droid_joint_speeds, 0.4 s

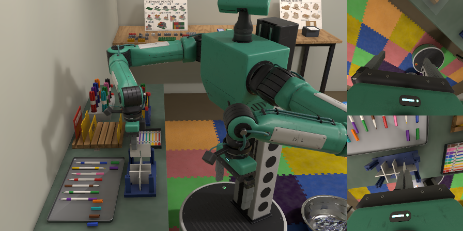R joints 88 14 -92 95 -92 87 -75, 540 38 134, 0 0 -100, -40 -92 0, 3. L joints 131 89 -118 113 96 -101 25, 436 516 250, 0 0 -100, 0 -100 0, 110. Torso joints 586. Base. Camera 880 1067 850, -39 -79 -48, -90 44 0

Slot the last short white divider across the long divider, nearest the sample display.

[-0.08, -0.01, -0.06, -0.02, -0.08, -0.07, 0.00, 1.00, 0.00, 0.00, 0.00, 0.00, 0.00, 0.00, 0.00, 0.00, 0.000, 0.000, 0.000, 0.000]
